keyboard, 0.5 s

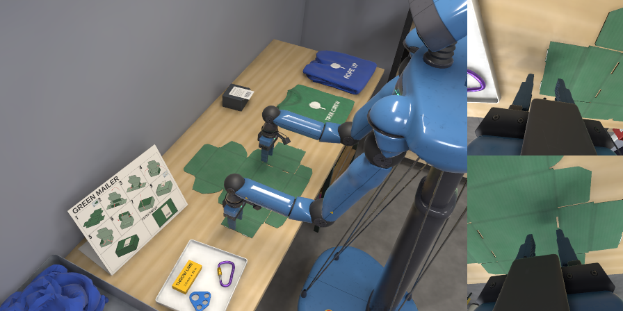R 157 1362 1406, -2 100 -5, 48 5 88, 42. L 17 1385 1063, 2 100 4, 47 -4 88, 42. Base. Camera 2230, 0 70 72, 100 -1 0

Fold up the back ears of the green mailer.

R> a9 f44 w99 k2 L> a37 f24 w122 i1 l1
